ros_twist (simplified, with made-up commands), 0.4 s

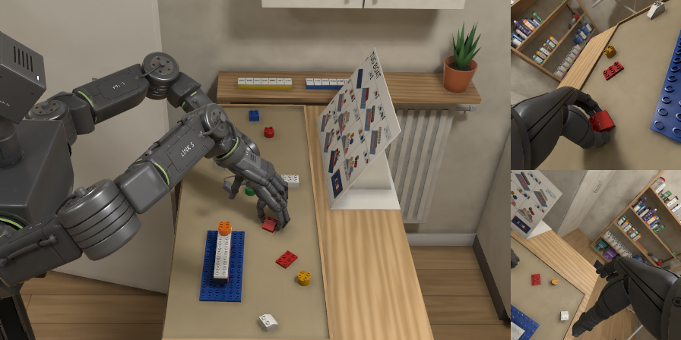R 537 -9 331, 0 0 -100, 100 0 0, 81, tips 13 -10 103, 18 89 104, 3 90 105, -11 90 102, -24 88 86. L 577 230 23, 0 0 -100, -86 51 0, 30, tips 13 -17 104, 20 -60 105, 5 -60 106, -8 -33 55, -18 -33 50. Base. Camera 529 -952 1172, 0 77 -64, 100 1 1

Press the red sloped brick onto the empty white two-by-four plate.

right_twist: {linear: {x: 0.000, y: 0.000, z: 0.000}, angular: {x: 0.00, y: 0.00, z: 0.00}}
right_gripper: {position: 0.081}
right_thumb: {thumb_x: 0.000, thumb_y: 0.000, thumb_z: 0.000}
right_index: {index_x: 0.000, index_y: 0.000, index_z: 0.000}
right_middle: {middle_x: 0.000, middle_y: 0.000, middle_z: 0.000}
right_ring: {ring_x: 0.000, ring_y: 0.000, ring_z: 0.000}
right_little: {little_x: 0.000, little_y: 0.000, little_z: 0.000}
left_twist: {linear: {x: -0.007, y: -0.015, z: 0.015}, angular: {x: 0.00, y: 0.00, z: 0.04}}
left_gripper: {position: 0.014}
left_thumb: {thumb_x: 0.000, thumb_y: -0.016, thumb_z: -0.004}
left_index: {index_x: 0.000, index_y: 0.004, index_z: -0.002}
left_middle: {middle_x: 0.000, middle_y: 0.005, middle_z: -0.004}
left_ring: {ring_x: 0.000, ring_y: -0.002, ring_z: -0.003}
left_little: {little_x: 0.000, little_y: 0.000, little_z: 0.000}
cmd_vel: {linear: {x: 0.000, y: 0.000}, angular: {z: 0.000}}
